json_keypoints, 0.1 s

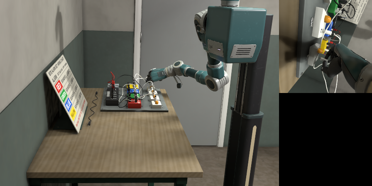R 168 -681 54, 26 -83 -49, 95 31 -2, 0, tips 19 35 106, 18 57 108, 6 44 66, -10 42 59, -21 41 53. Base. Camera 774 1261 591, -26 -92 -29, -97 26 3
{"arm": {"points": [137.2, -580.8, 113.1, 158.6, -683.8, 54.4, 178.1, -677.5, 54.1], "thumb": [18.7, 34.9, 106.3], "index": [18.4, 57.0, 108.1], "middle": [6.2, 43.7, 66.2], "ring": [-10.3, 41.8, 59.1], "little": [-21.3, 40.9, 53.5]}, "base": [0.0, 0.0, 0.000]}

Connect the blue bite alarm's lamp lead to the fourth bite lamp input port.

{"arm": {"points": [137.5, -581.4, 108.5, 159.3, -684.3, 49.8, 178.3, -678.1, 49.5], "thumb": [19.1, 38.1, 105.0], "index": [19.5, 53.5, 106.7], "middle": [6.2, 44.3, 65.8], "ring": [-10.4, 41.8, 58.4], "little": [-21.0, 40.9, 53.2]}, "base": [-0.1, 0.0, 0.000]}
